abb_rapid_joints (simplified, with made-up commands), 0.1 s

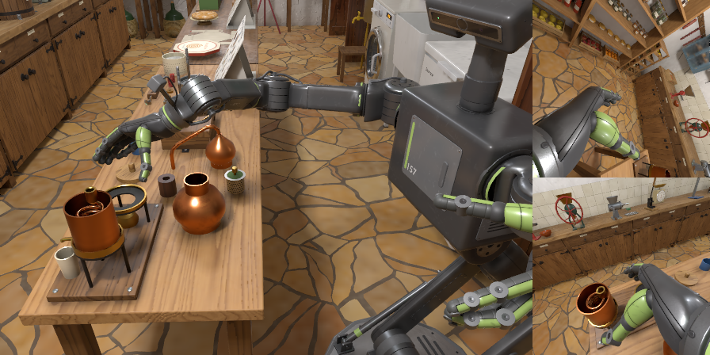R joints 89 30 -70 78 -139 75 -69, 708 -159 246, 54 44 -72, 64 -77 0, 96, tips 16 -21 118, 21 115 119, 4 115 120, -13 115 117, -27 110 98. L joints 79 112 -30 138 -92 70 -31, 351 369 395, 86 -46 -20, -35 -84 42, 96, tips 15 12 123, 21 -106 124, 4 -106 125, -13 -107 122, -28 -104 102. Torso joints 345. Base. Camera 620 628 699, -23 -81 -55, -96 27 -1
T_ROB_R: MoveAbsJ [88.5,30.2,-69.7,78.3,-139.4,74.7,-68.5], v10, fine, tool0;
T_ROB_R: g_MoveTo 96.0;
T_ROB_R: Set_thumb [15.5,-21.1,117.8];
T_ROB_R: Set_index [21.0,115.3,118.8];
T_ROB_R: Set_middle [3.6,115.4,120.2];
T_ROB_R: Set_ring [-13.0,115.3,116.6];
T_ROB_R: Set_little [-27.2,109.9,98.3];
T_ROB_L: MoveAbsJ [79.5,111.8,-29.8,138.3,-92.3,69.9,-31.4], v10, fine, tool0;
T_ROB_L: g_MoveTo 96.0;
T_ROB_L: Set_thumb [15.0,12.0,123.1];
T_ROB_L: Set_index [21.1,-105.6,124.2];
T_ROB_L: Set_middle [4.0,-106.2,125.3];
T_ROB_L: Set_ring [-12.6,-106.9,121.5];
T_ROB_L: Set_little [-28.2,-104.4,102.2];
Set_torso [344.9];
Set_base [0.0,0.0,0.0];

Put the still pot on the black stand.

T_ROB_R: MoveAbsJ [86.7,37.2,-69.0,88.9,-138.6,77.1,-66.1], v500, fine, tool0;
T_ROB_R: Set_thumb [15.6,-21.1,117.8];
T_ROB_R: Set_middle [3.7,115.5,120.1];
T_ROB_R: Set_ring [-12.9,115.5,116.5];
T_ROB_R: Set_little [-27.9,112.9,95.7];
